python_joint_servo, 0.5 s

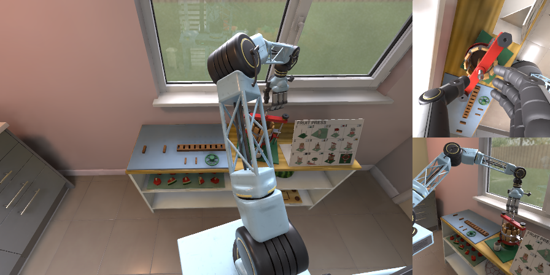R joints -1 49 -59 82 42 74 117, 694 -408 344, 0 0 -100, -100 -4 0, 49, tips 0 -37 176, 30 34 178, 0 35 178, -30 34 178. Torso joints 507. Camera 17 180 919, 66 -19 -72, -28 -96 0
arm.servo_j([-0.025, 0.848, -1.035, 1.423, 0.738, 1.285, 2.035])
arm.gripper.move(0.049)
arm.move_thumb(0.000, -0.037, 0.176)
arm.move_index(0.030, 0.034, 0.178)
arm.move_middle(0.000, 0.035, 0.178)
arm.move_ring(-0.030, 0.034, 0.178)
torso.move(0.507)

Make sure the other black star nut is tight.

arm.servo_j([-0.075, 0.808, -0.960, 1.431, 0.672, 1.248, 1.787])
